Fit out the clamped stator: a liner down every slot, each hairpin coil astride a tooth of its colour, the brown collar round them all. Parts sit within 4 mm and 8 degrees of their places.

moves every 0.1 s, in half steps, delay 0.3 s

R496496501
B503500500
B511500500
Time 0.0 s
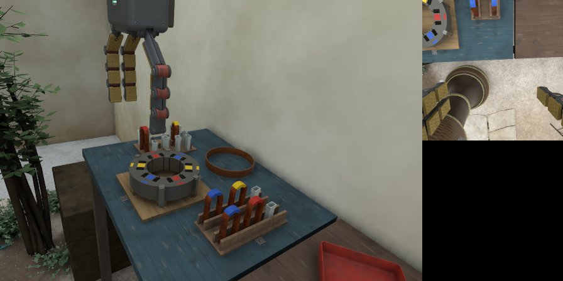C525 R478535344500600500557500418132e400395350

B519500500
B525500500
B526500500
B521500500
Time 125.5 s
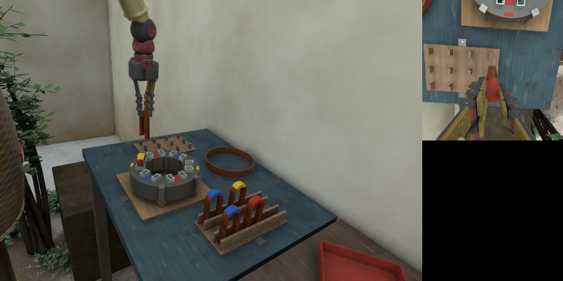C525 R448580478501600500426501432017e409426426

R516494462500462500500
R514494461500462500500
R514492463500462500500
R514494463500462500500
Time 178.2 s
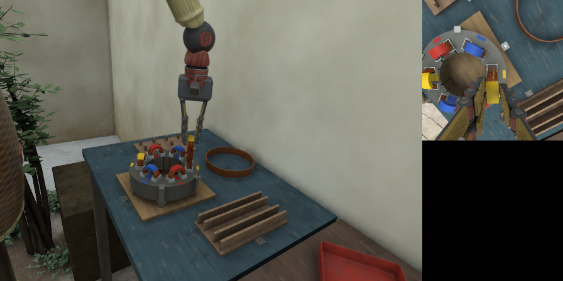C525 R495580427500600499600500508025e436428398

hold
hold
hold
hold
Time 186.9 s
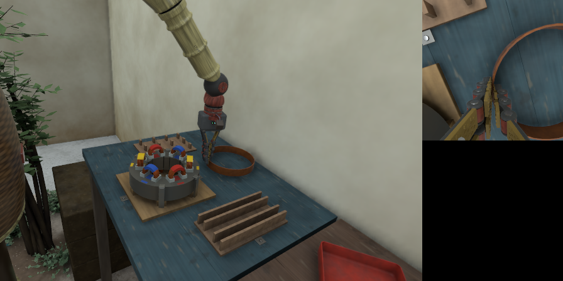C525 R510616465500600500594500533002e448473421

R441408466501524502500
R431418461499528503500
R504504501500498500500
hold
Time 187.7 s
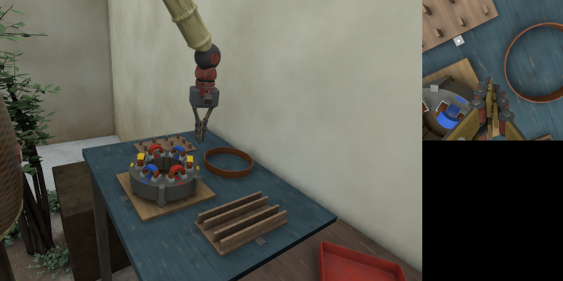C525 R502595461501600500597499523000e441450417

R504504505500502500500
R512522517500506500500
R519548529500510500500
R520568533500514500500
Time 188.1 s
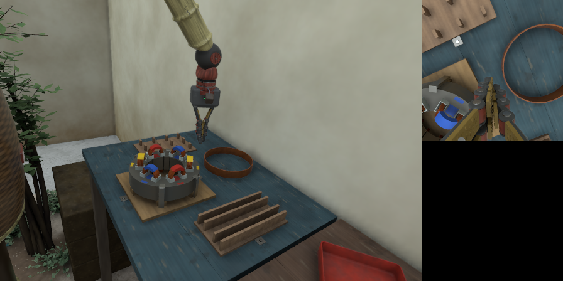C525 R502595461501600501597499522000e441449417

R514558522500510500500
R505534509
R499510498
hold
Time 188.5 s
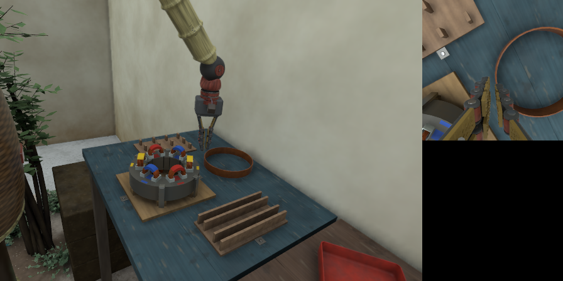C525 R506604466500600500599500516008e444461421

hold
hold
R500500500
R500506500
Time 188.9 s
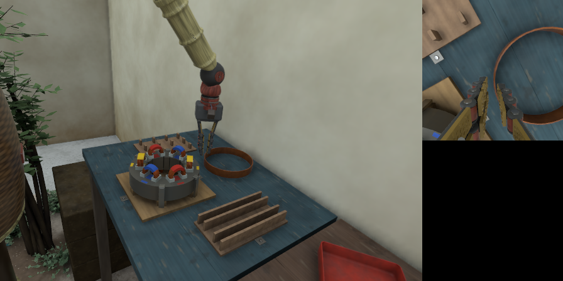C525 R507609468501600500599499514015e445465422

R502514499
R503528501501502502500
R503540501501502502485
R502538499
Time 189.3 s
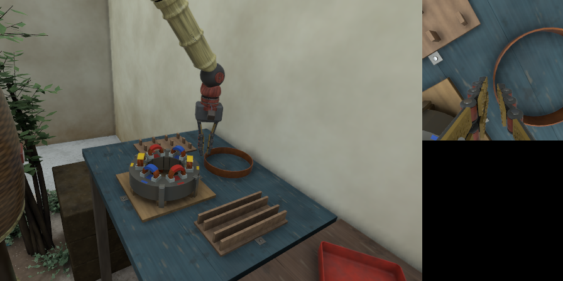C525 R507611468501600500599499514015e445466422

R499522498
R499504498
R498498494
R498498494
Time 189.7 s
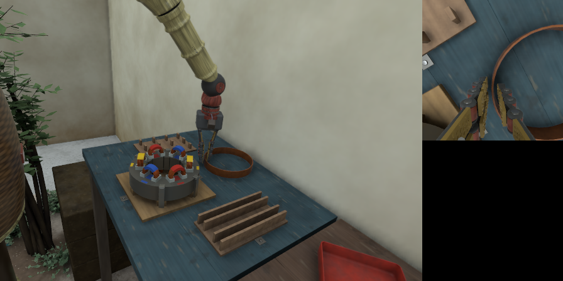C525 R508619469499600500599501513015e447474423

hold
hold
R499496498
R499490498
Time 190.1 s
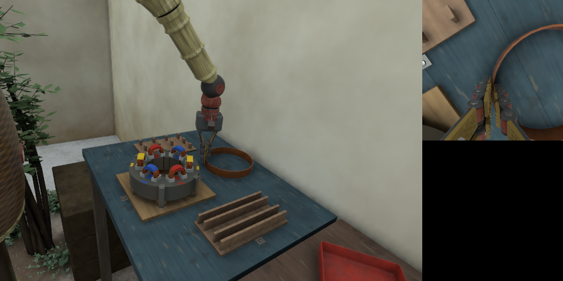C525 R508619469500600501599500513002e447475423

R499482498
R499468498
R499460498
R499466498
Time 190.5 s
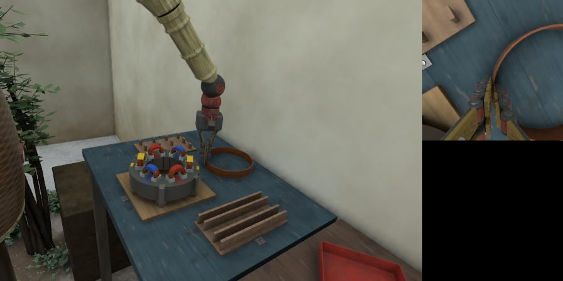C525 R508619469500600500599500513002e447475423

R497480497
hold
R501494497
hold
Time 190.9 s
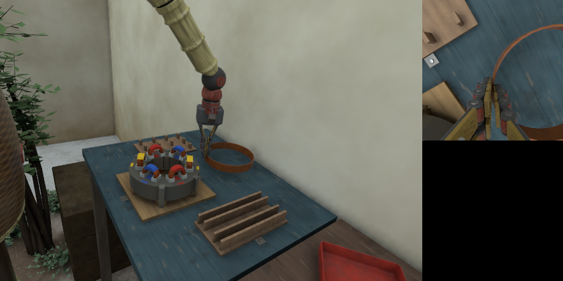C525 R507613469500600501599500513002e446470423

R499496496499500498500
R499494496
hold
R499490498
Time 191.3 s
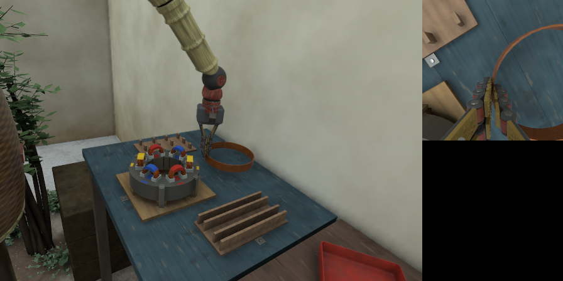C525 R508612469499600500599501513002e446469423

R499480498
R499458498500500500500
R499424498
R494400494500502500500
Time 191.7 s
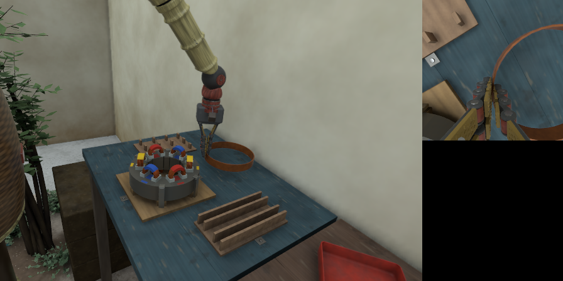C525 R508612469500600500599500514002e446469423

R478394485500506500500
R458412471500512500500
R434440458500520500500
R415468446498526501500
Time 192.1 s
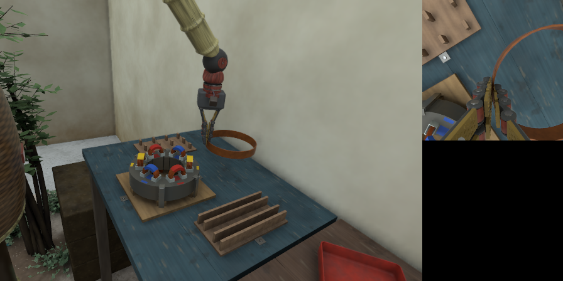C525 R507596468500600500599500512002e443458421

R408488439498528501500
R406494438500528500500
R405498436500530500500
R406496438500530500500
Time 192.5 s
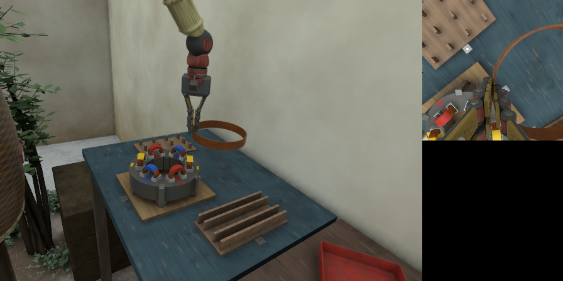C525 R492585459501600500600499497002e435440416

R406496438498528501500
R411496441498528501500
R419496446500524500500
R436496457500520500500
